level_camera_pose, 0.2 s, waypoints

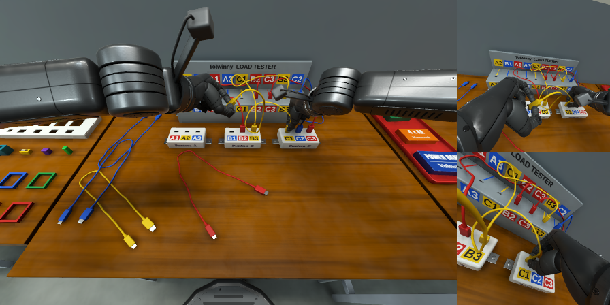R 194 361 415, -4 100 7, 12 -6 99, 0, tips 14 39 125, 16 57 126, 7 45 63, -10 43 56, -22 42 51. L 6 234 332, 69 71 16, 23 0 -97, 2, tips 19 -34 106, 20 -58 108, 7 -45 63, -10 -43 56, -22 -42 51. Base. Head 0 36. Camera 423, 0 77 64, 100 0 0
R549590354496600507512494599000t500500500i500500500m500500500r500500500l500500500 L502558333569571516523500403002t500500500i500500500m500500500r500500500l500500500 B500500500 E500500

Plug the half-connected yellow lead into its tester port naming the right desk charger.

R549590354496600508512493599000t502512496i502487495m500500501r500500501l501500500 L502558333569570517524500403000t501491496i501509495m500501500l501501501 E499500
